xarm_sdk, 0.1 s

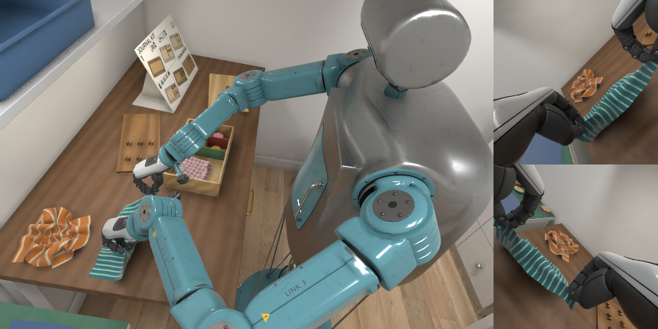R 540 -11 137, 0 0 -100, 99 12 0, 0, tips 12 44 122, 17 54 124, 3 53 123. L 535 169 136, -1 0 -100, -100 2 1, 0, tips 16 -41 122, 21 -54 125, 4 -53 124. Base. Camera 286 539 853, -1 -72 -70, -98 -13 14
right.set_servo_cartesian([539.6, -11.4, 136.8, -179.9, 0.2, 96.7])
right.set_gripper_position(0)
right.move_thumb(11.8, 43.7, 122.0)
right.move_index(16.8, 54.4, 124.5)
right.move_middle(3.3, 53.3, 123.3)
left.set_servo_cartesian([535.4, 168.7, 135.6, 179.6, -0.3, -91.0])
left.set_gripper_position(0)
left.move_thumb(15.9, -41.1, 122.4)
left.move_index(20.9, -54.3, 124.6)
left.move_middle(3.9, -53.4, 123.8)
base.move(0.0, 0.0, 0.0)

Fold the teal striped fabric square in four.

right.set_servo_cartesian([555.0, -19.6, 164.7, -179.6, 0.5, 95.2])
right.move_thumb(17.8, 62.1, 113.8)
right.move_index(19.3, 38.2, 117.5)
right.move_middle(4.5, 49.8, 121.8)
left.set_servo_cartesian([550.0, 164.1, 163.6, 179.6, -0.3, -90.0])
left.move_thumb(17.6, -61.1, 113.3)
left.move_index(20.2, -40.5, 118.5)
left.move_middle(4.4, -47.6, 120.8)
base.move(0.0, -0.2, 0.0)
